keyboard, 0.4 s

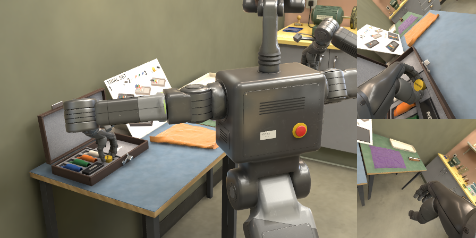R 503 580 1891, 0 100 1, -12 -1 99, 36, tips 15 21 125, 21 72 125, 4 73 125, -12 73 122, -27 75 109. L -284 816 1659, -1 100 0, -52 0 -85, 28, tips 15 -24 124, 24 -68 125, 6 -67 125, -10 -43 56, -22 -42 50. Base. Camera 862, -1 37 93, 100 2 0

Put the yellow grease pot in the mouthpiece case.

L> z9 thumb 0 6 0 index 0 -6 0 middle 0 -6 0 ring 0 0 3 little -1 2 3
